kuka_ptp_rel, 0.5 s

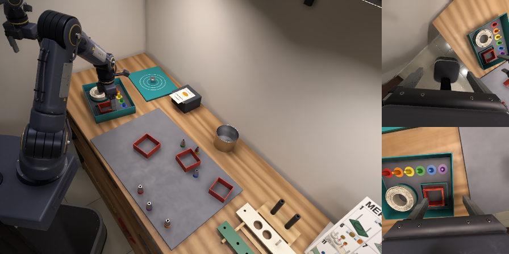R joints -19 34 -31 104 -4 42 49, 457 -260 957, 1 0 -100, -81 -59 -1, 86. L joints -28 31 0 79 -18 81 33, 472 58 1154, 0 0 -100, 0 -100 0, 110. Torso joints 575. Base. Camera -399 -638 1791, 68 -1 -73, 11 -99 12

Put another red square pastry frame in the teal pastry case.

R: PTP_REL {A1 14.17, A2 -9.97, A3 -1.33, A4 5.70, A5 -3.12, A6 -2.09, A7 -19.81}
